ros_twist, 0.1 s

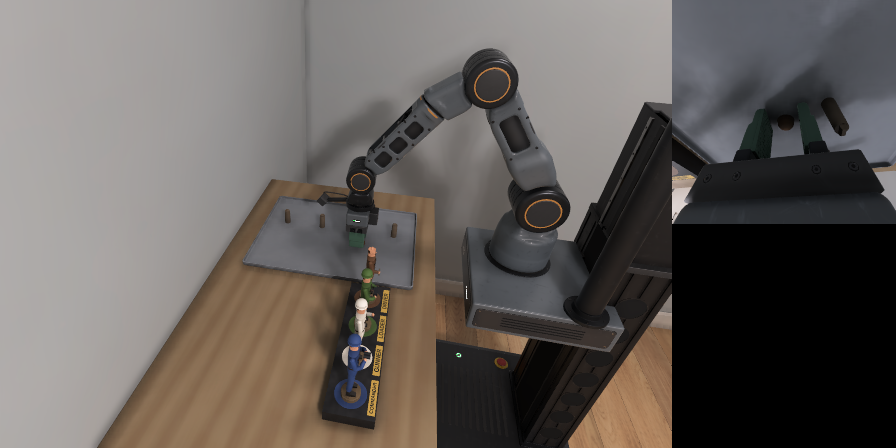R 466 21 22, 0 0 -100, 1 -100 0, 34. Base. Camera 361 884 683, 15 -80 -58, -98 -21 3

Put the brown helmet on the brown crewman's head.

twist: {linear: {x: 0.002, y: -0.001, z: -0.017}, angular: {x: 0.00, y: 0.00, z: 0.00}}
gripper: {position: 0.034}
cmd_vel: {linear: {x: 0.000, y: 0.000}, angular: {z: 0.00}}
